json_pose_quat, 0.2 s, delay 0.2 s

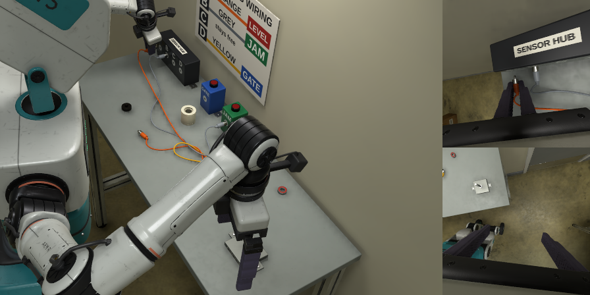R 384 -385 1273, 0 0 -100, 0 -100 0, 128. L 382 712 919, 11 42 -90, 30 -88 -37, 14. Base. Camera 181 -892 2062, 21 67 -71, 97 -22 8
{"right": {"position": [0.384, -0.385, 1.273], "rotation": [0.001, -1.000, 0.000, -0.001], "gripper": 0.128}, "left": {"position": [0.382, 0.712, 0.919], "rotation": [0.204, -0.966, -0.136, -0.085], "gripper": 0.014}, "base": [0.000, 0.000, 0.000]}

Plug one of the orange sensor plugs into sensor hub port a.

{"right": {"position": [0.383, -0.386, 1.273]}, "left": {"position": [0.383, 0.711, 0.917], "rotation": [0.204, -0.966, -0.136, -0.087], "gripper": 0.000}}
